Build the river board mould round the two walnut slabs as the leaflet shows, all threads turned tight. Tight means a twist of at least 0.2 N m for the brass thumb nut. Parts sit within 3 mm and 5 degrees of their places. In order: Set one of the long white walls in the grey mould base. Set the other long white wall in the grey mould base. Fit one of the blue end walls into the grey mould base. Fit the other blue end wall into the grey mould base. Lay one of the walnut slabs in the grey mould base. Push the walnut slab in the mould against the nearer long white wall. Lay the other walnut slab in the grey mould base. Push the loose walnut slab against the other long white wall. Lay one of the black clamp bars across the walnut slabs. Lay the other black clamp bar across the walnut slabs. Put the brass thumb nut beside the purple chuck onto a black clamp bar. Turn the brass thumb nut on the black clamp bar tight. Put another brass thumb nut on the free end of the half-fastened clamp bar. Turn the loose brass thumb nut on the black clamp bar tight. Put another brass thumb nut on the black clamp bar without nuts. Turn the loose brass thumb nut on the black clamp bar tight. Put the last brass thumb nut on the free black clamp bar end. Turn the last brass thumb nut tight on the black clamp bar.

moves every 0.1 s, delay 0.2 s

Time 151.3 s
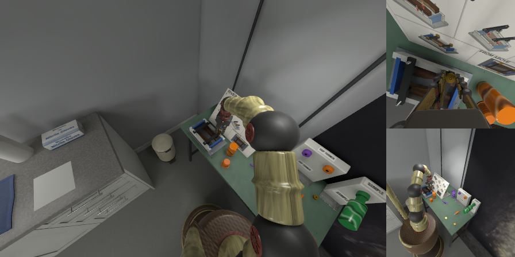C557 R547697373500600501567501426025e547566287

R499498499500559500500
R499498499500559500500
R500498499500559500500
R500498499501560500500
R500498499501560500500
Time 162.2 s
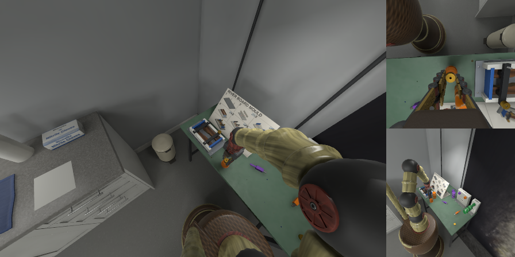C557 R547689323501600500429501571025e546543251

R459490547501461501500
R461490546501467501500
R463492542501474501500
R471500533501484501500
R480509523501492501500
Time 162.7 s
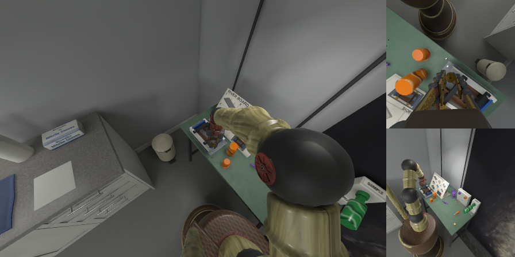C557 R526684346501600500401501515025e538549265

R490516512
R497516503
R500510498
Re498502510
R500498499500500500500
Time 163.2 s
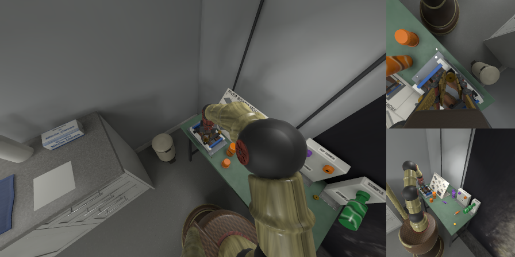C557 R520691353500600501400500508025e535555271

R500499499
hold
R500500499
R500502499
R500503498
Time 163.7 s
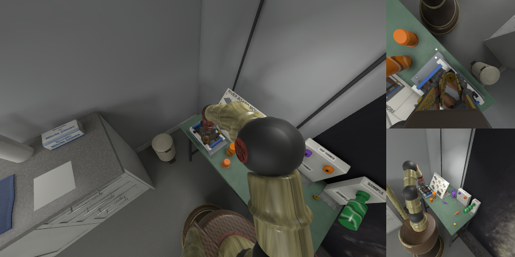C557 R520691353500600501400500508025e535555273

R500503498
R500504498
R500504499
R500502499
hold
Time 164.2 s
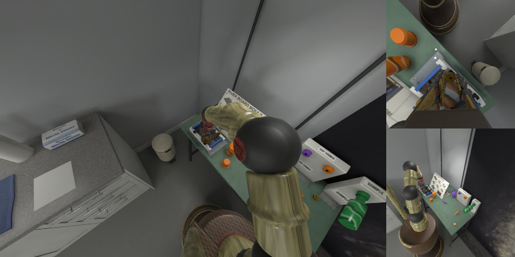C557 R520694353500600501400500508025e534556274

hold
hold
hold
R500498498
R500497497
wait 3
R500501498
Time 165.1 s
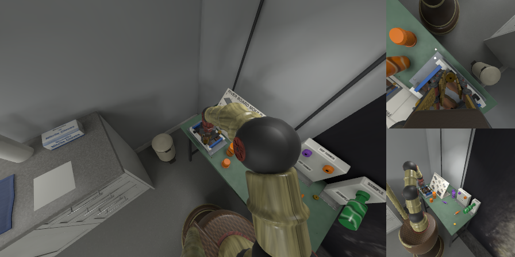C557 R520694353500600501400500508025e534556274

R500504498
R500505499
R500503498500504500500
R500502498500525500500
R500502498500547500500
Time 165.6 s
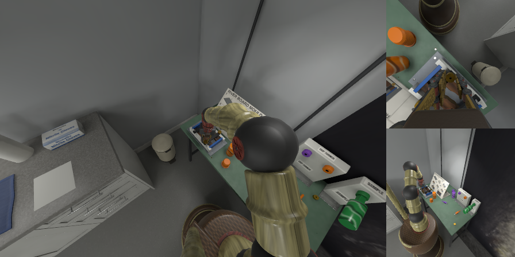C557 R520696353500600501401500514025e534557275

R500502498500559500500
R500502498500562500500
R500502498500563500500
R500502499500563500500
R500502499500562500500
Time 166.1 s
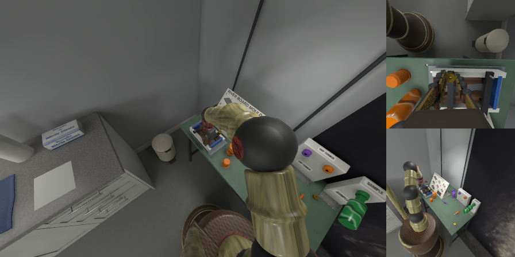C557 R520696353500600501453499588025e534557275

R500502499500562500500
R500502499500563500500
R500502499500563500500
R500502499501562500500
R500502499501562500500
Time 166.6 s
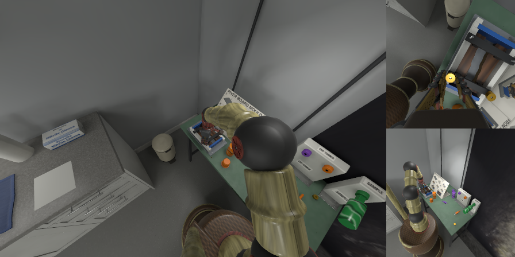C557 R520696354500600500559500581025e534557276

R500502499500563500500
R500502499500563500500
R500502499501562500500
R500502499501562500500
R500502499500563500500
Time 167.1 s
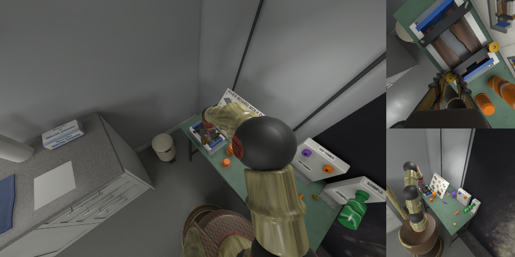C557 R520696354500600500598500483025e534557276

R501502499500563500500
R501502499500563499500
R501502499500562499500
R501502499500562499500
R501502498501563499500
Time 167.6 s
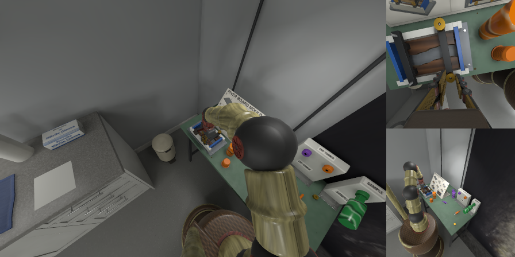C557 R521696354499600500517500401025e534557276

R501502498500563499500
R500502498500562500500
R500502498500562500500
R500502498500559500510
R500502498500538500509
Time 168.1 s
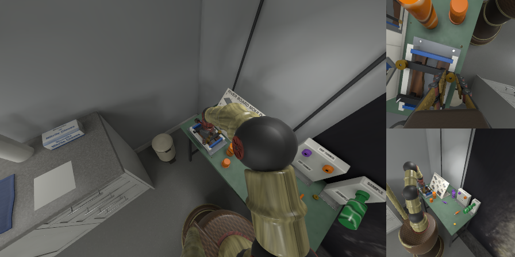C557 R520696353499600500426500433025e534557276

R500502498500515499500
hold
hold
R501501498
hold
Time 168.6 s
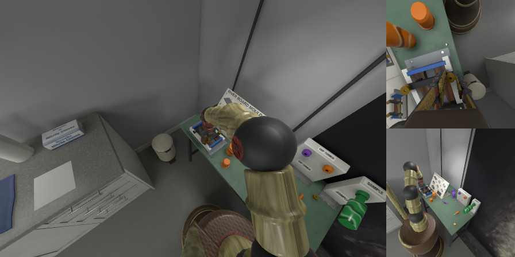C557 R520697353500600500408500461033e534557275

hold
R500497498501496500500
R500499499500475501500
R500500499500453501500
R500500499500441500500
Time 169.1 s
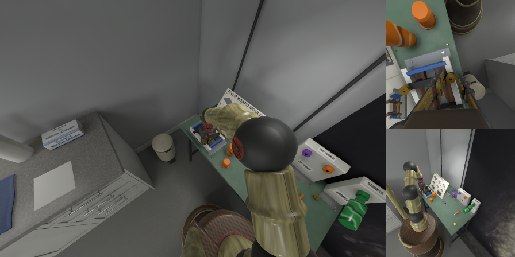C557 R521697353500600500419500441034e534557275

R500498499500438500500
R500497499500438500500
R501498499500438500500
R501498498500438500500
R500498498500438501500
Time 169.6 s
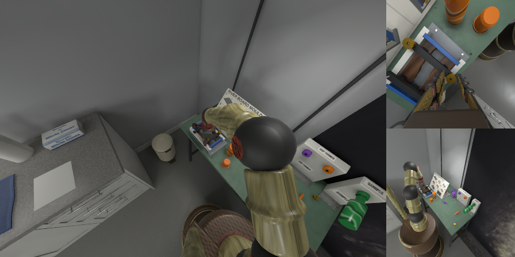C557 R521697353500600500518500402034e534557275

R500498499500438501500
R500499499500438500500
R500499499500438500500
R500498499500438500500
R500498499500438500500
